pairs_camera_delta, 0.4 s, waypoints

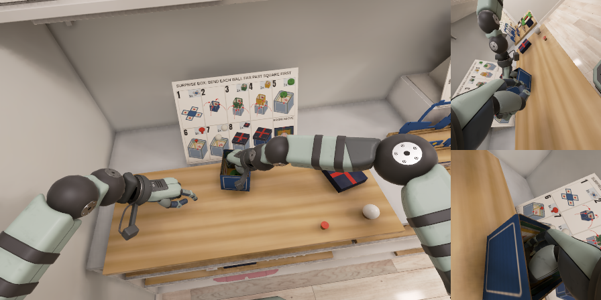R 36 73 773, 5 60 80, -64 -60 49, 33, tips 13 8 105, 13 70 106, 5 37 62, -8 34 55. L -130 143 595, 5 61 79, -85 44 -29, 0, tips 28 -66 79, 24 -92 102, 4 -33 53, -8 -32 49. Base. Camera 715, -5 -61 -79

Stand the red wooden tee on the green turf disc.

R: position x=-6 y=-61 z=-80 rotation rx=-0.5 ry=-0.1 rz=+0.2 grip=-1 thumb thumb_x=+0 thumb_y=+0 thumb_z=+0 index index_x=+0 index_y=+0 index_z=+0 middle middle_x=+0 middle_y=+0 middle_z=-1 ring ring_x=+0 ring_y=+0 ring_z=+0 | L: position x=+0 y=+0 z=+0 thumb thumb_x=+1 thumb_y=-1 thumb_z=+0 middle middle_x=+0 middle_y=+0 middle_z=+0 ring ring_x=+0 ring_y=+0 ring_z=+1
